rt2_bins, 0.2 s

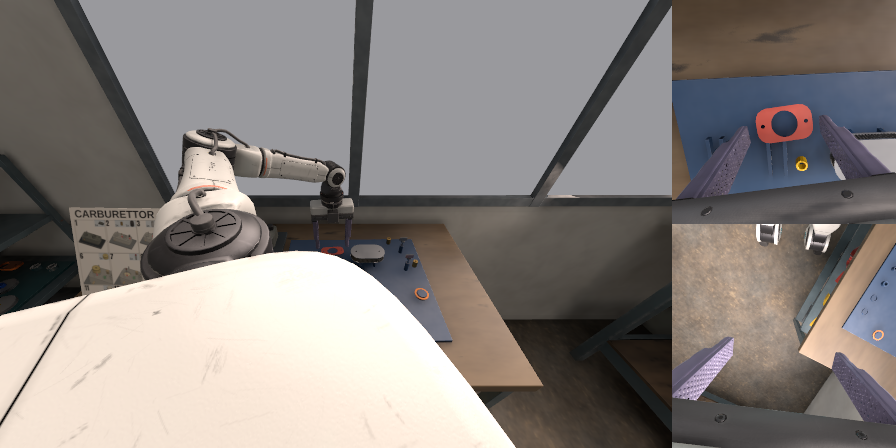R 441 5 423, 0 0 -100, 0 100 0, 128. L 286 627 53, 0 0 -100, 97 -24 0, 90. Base. Head 70 38. Camera 100 81 586, 27 74 -61, 94 -34 0

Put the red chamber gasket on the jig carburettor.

0 128 128 128 128 128 128 0 128 128 122 128 128 128 76 128 128 128 128 128
